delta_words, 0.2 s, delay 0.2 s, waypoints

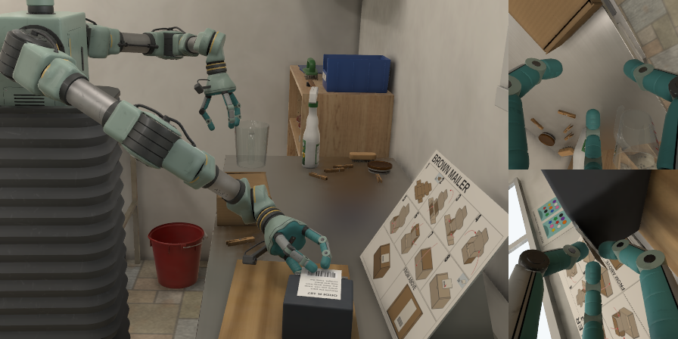R 129 520 1037, 50 23 -83, 68 49 54, 14, tips 0 -14 146, 13 8 146, -14 8 146. L -76 401 1735, 18 97 -17, -97 21 12, 71, tips 0 43 146, 38 -22 146, -38 -22 146. Base. Camera 1487, 1 30 95, 100 -2 0

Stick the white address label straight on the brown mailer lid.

R right 0 tipaway 0 close 7t500504500i496498500m504498500 L right 0 tipaway 0 close 1t500500501i500500500m500501500 B500500500
